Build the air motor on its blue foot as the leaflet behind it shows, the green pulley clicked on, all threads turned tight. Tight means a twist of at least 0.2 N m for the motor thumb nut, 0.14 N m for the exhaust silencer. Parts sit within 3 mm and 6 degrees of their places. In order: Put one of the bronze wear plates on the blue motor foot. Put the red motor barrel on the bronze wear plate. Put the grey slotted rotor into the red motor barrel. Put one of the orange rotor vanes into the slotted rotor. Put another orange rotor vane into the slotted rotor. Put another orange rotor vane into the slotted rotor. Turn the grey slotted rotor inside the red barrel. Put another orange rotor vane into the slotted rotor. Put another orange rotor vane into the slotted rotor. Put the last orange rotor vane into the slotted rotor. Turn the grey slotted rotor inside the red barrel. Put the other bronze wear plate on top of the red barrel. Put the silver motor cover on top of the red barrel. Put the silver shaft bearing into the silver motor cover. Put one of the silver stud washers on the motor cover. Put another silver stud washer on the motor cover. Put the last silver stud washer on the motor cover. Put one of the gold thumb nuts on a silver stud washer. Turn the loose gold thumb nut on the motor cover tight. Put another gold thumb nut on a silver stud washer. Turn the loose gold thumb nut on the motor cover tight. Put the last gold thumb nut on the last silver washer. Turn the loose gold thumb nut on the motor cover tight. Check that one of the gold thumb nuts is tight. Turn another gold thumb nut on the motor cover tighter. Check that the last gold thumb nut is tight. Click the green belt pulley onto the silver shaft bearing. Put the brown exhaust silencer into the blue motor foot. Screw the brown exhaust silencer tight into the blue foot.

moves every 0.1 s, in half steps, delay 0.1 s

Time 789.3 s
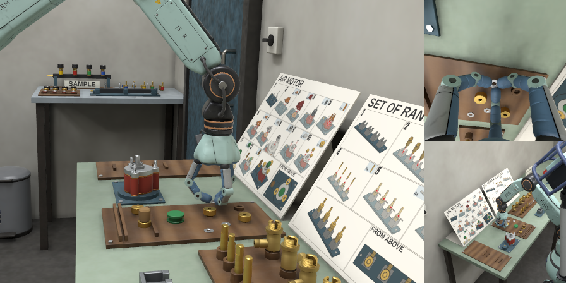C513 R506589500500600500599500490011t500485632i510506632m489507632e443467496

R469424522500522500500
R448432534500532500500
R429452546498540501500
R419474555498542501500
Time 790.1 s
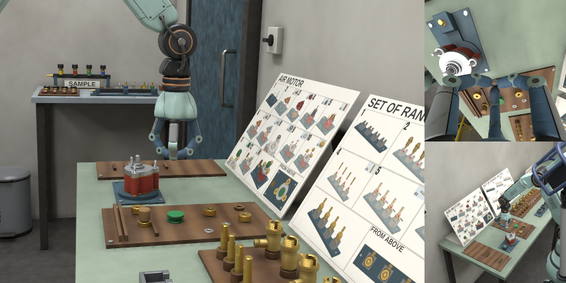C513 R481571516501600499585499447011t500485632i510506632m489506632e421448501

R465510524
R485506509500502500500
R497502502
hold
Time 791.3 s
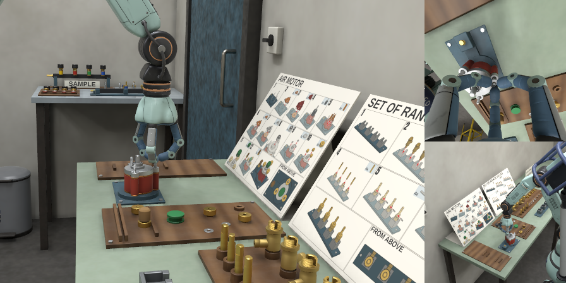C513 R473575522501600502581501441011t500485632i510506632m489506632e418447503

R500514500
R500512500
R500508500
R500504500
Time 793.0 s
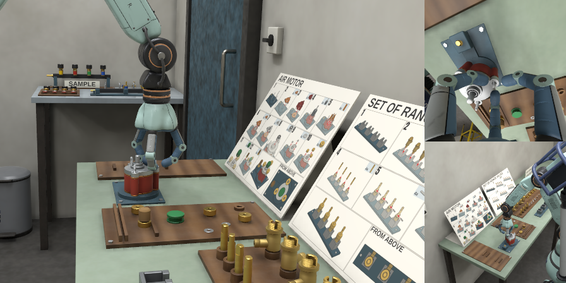C513 R473578522501600502581501441025t500479633i518510632m482510632e420448503

R500482500
R501464497
R508466483
R520474464
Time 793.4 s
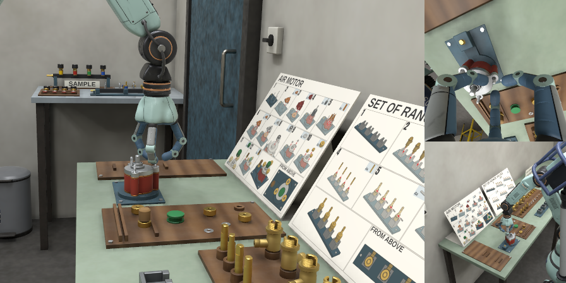C513 R473574521501600502581500441026t500479633i518510632m482510632e418447503

R535486439
R548490417500502500500
R553494407498504501500
R555498403497506499500
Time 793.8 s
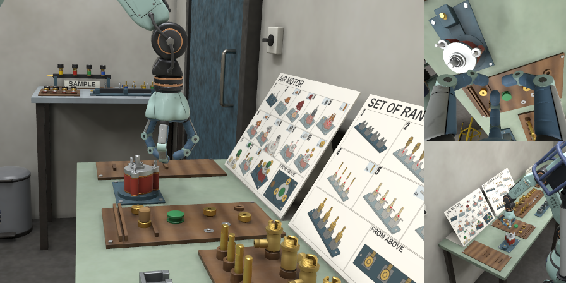C513 R481570506501600502580501441026t500479633i518510632m482510632e419447498

R555502403497506499500
R555504403497506499500
R554514404496504500500
R551526408497504499500
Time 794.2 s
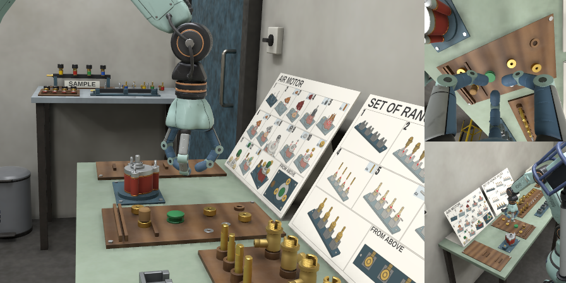C513 R494571485501600501578500437026t500479633i518510632m482510632e427451490

R545544421497504499500
R537558435497504499500
R522554463
R509542485
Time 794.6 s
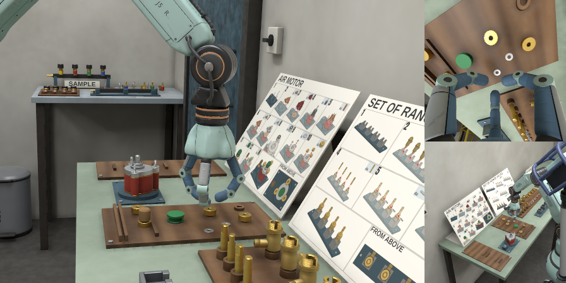C513 R503581469500600500576500435026t500479633i518510632m482510632e437460483

R501524497
hold
hold
hold
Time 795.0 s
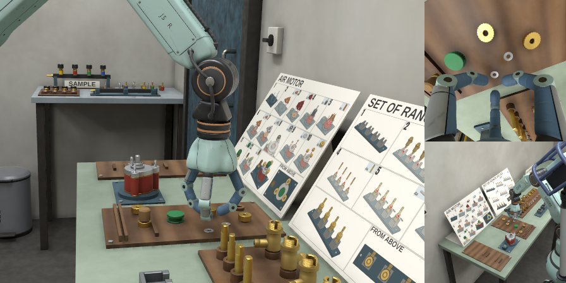C513 R503585468500600500576500435026t500479633i518510632m482510632e441464481

R498514501
R498528501
R498532501
R498526501
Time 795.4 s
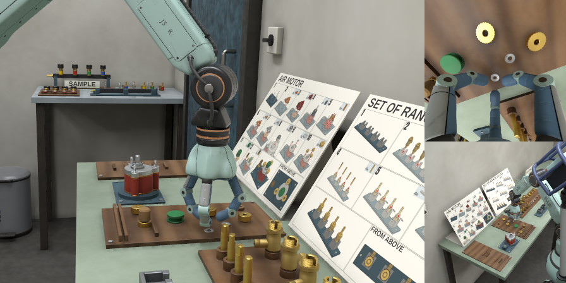C513 R503589468500600500576500435026t500479633i518510632m482510632e442465481

R498514501
R498506501
hold
hold
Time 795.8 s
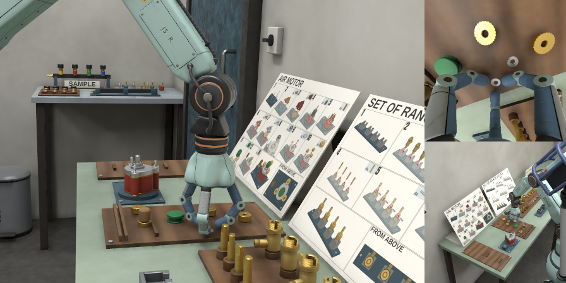C513 R502592468500600500576499435026t500479633i518510632m482510632e443467481

R502502499
R502506499
R500508500
R500508500
hold
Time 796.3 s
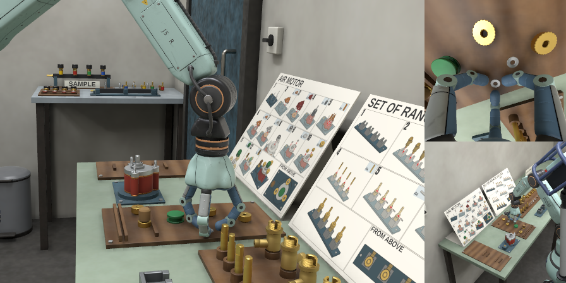C513 R503593468500600500576499435026t500479633i518510632m482510632e444468481

Ri501500501
Rm500501501
hold
Rt500505501i497498501m504498501
hold
Ri496498500m504498500
Rt500504500i496497500m504498500
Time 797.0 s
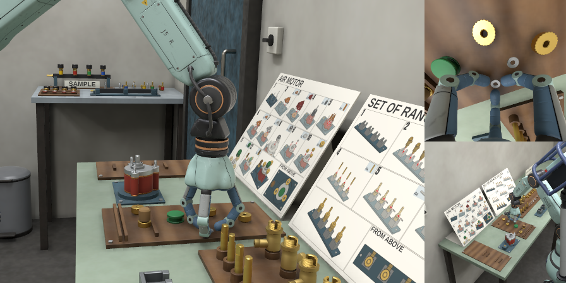C513 R503593468501600500576499435020t500483632i516509633m485509632e444468481

Rt500504500i496497500m504498500
Ri496498500m504498500
Ri498499500m501499500
Rt500501499i497499498m502499498
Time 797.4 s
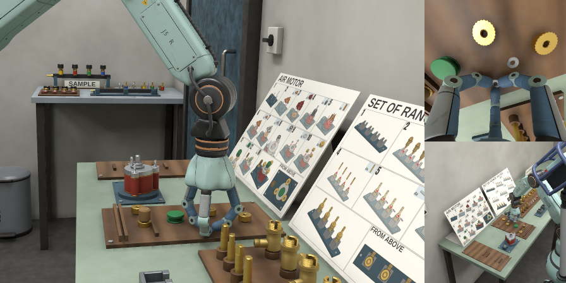C513 R503593468501600500576499435012t500486633i512507633m488507633e444468481

Rt500503498i495497497m505497497
hold
hold
R500492500
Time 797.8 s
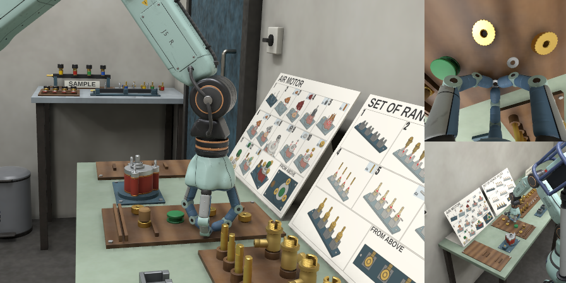C513 R503593468501600500576499435011t500487632i512507632m488507632e444468481

R500478500
R498458504
R494444509500502500500
R481430523
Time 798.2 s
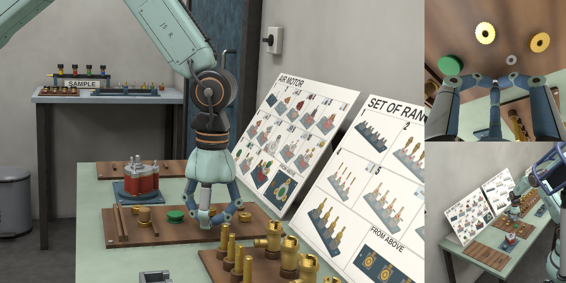C513 R503588468500600500576499435011t500486632i512506633m488507633e442465481

R468424540500504500500
R453430561499506503500
R444448577499506503500
R439466584501508502500
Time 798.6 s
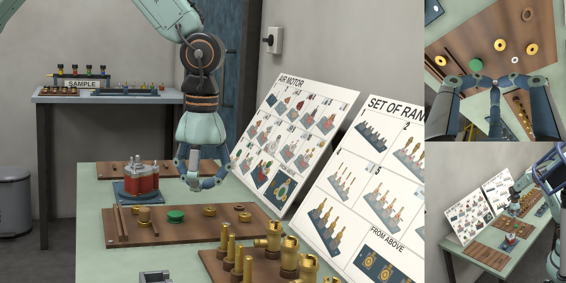C513 R496573477501600499574499433011t500486632i512506633m488507633e431454486

R436480586501510502500
R436492586500510500500
R434498587500508500500
R432500588501508502500
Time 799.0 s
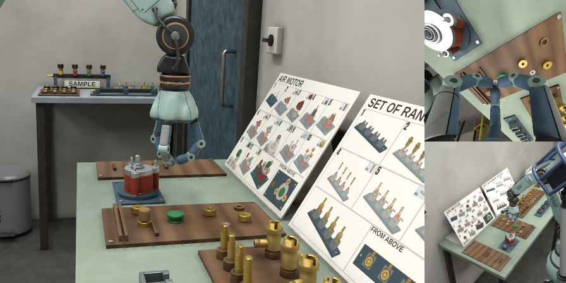C513 R482568495501600499569499428011t500486632i512506633m488507633e419446494

R432502588501508502500
R433504590503506501500
R437504585503504501500
R447506570501504502500
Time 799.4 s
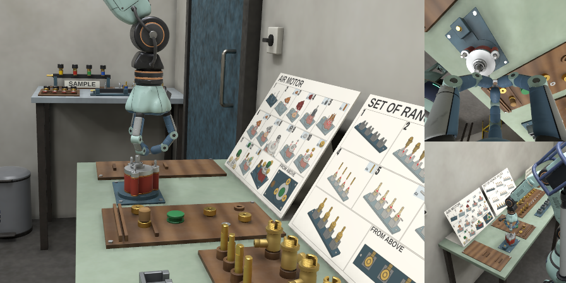C513 R467568515501600499565499424011t500486632i512506633m488507633e410442499

R460510553
R478518532
R491526512
R499518503
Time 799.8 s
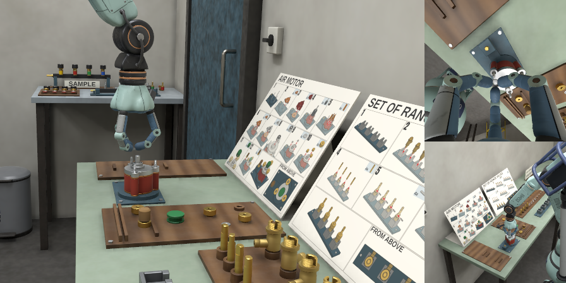C513 R458571527500600499564499423011t500486632i512506633m488507633e408442503

R502506499
hold
hold
R500502500
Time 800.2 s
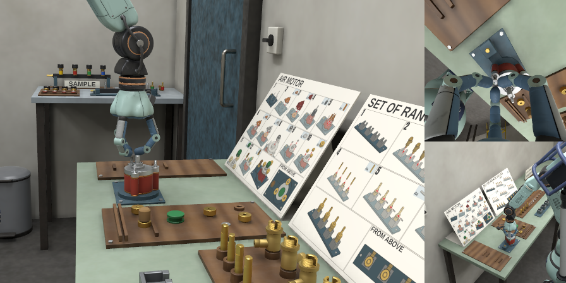C513 R458573527500600499564499423011t500486632i512506633m488507633e410443504

R500506500
R500508500
R502508499
R500510500
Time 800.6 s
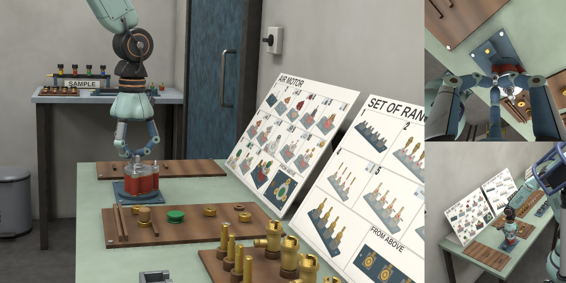C513 R458574527500600499564499423011t500486632i512506633m488507633e410443504

R500512500
R500512500
R500514500
R499512498
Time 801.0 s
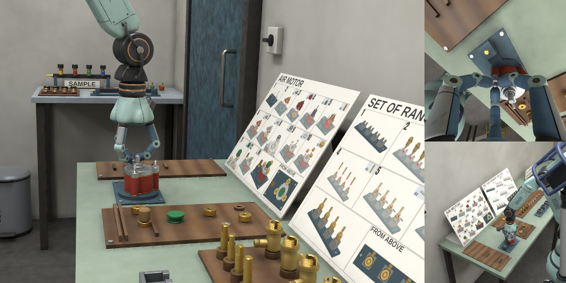C513 R458577527500600499564499423011t500486632i512506633m488507633e412444505

R499508498
R500504500
hold
hold
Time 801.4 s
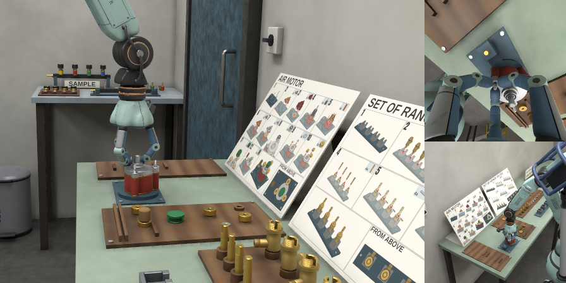C513 R458578527500600499564499423011t500486632i512506633m488507633e414445505

Rt500502499i496499498m504498497
Rt500501499i499500499m501499499
Rt500499500i501501500m499501500
Rt500496500i503502500m497502500
Rt500494500i505502500m495503500
Rt500494500i506503500m494503500
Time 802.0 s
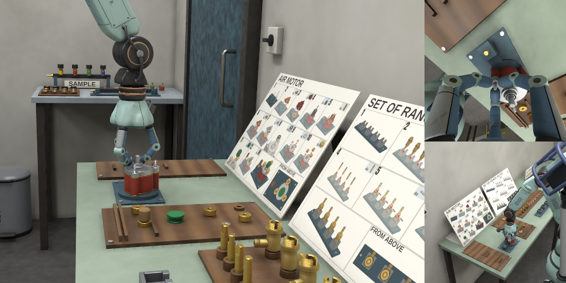C513 R458578527500600499564499423014t500485632i513507633m487507633e414445505

hold
Ri502502500
hold
hold
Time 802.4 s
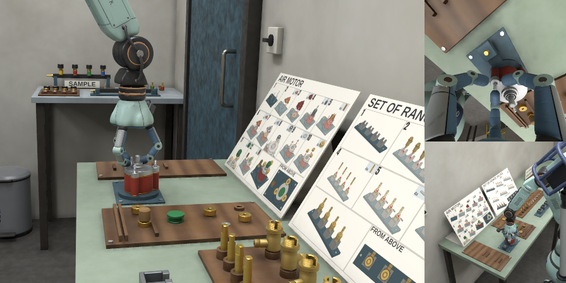C513 R458578527500600499564499423026t500479632i518510633m482510633e414445505

hold
R500480500
R503458498
R519446481500502500500
R538446463500506500500
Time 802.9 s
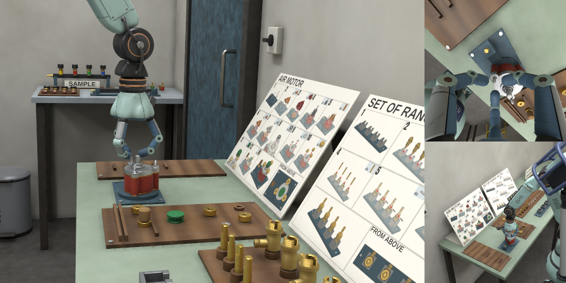C513 R459573526500600499564499423026t500479632i518511633m482510633e410443504

R561456442500514500500
R577472430500522500500
R582486424500528500500
R581492422500532500500
